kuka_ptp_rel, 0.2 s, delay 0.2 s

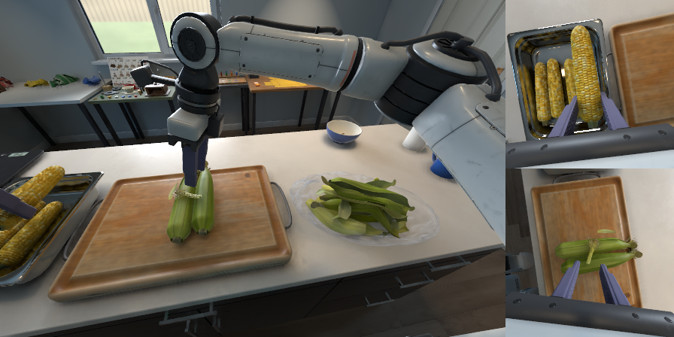R joints 106 12 -88 82 105 -83 2, 477 51 174, 8 23 -97, 94 -34 0, 44. L joints 128 71 -123 93 -81 84 13, 481 450 126, 16 -1 -99, -9 -100 0, 46. Torso joints 390. Base. Head -12 41. Camera 153 -17 452, 74 -16 -66, -21 -98 0

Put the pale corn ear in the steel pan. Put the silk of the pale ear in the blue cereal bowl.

R: PTP_REL {A1 -0.14, A2 -0.15, A3 0.04, A4 -0.18, A5 -0.12, A6 0.16, A7 -0.05}
L: PTP_REL {A1 -0.12, A2 0.01, A3 -0.03, A4 -0.22, A5 0.06, A6 -0.10, A7 -0.23}
L: GRIP(36.7)
